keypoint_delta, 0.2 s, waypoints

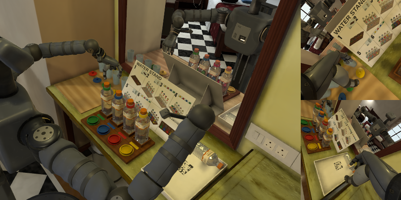R 178 654 626, 0 100 0, 18 0 98, 24, tips 15 20 124, 15 74 126, 6 44 74, -10 40 66, -22 39 60. L -157 816 1235, -1 100 0, -92 -1 -38, 63, tips 15 -7 125, 24 -86 126, 6 -86 125, -10 -41 66, -21 -39 59. Base. Camera 966, 5 62 79, 100 -7 0

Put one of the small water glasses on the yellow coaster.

R500500500500500500500500500t500500500i500500499m500500500r500500500l500500500 L537515536498501498505500505t500500500i500500500m500501500r500500500l500500500 B500500500
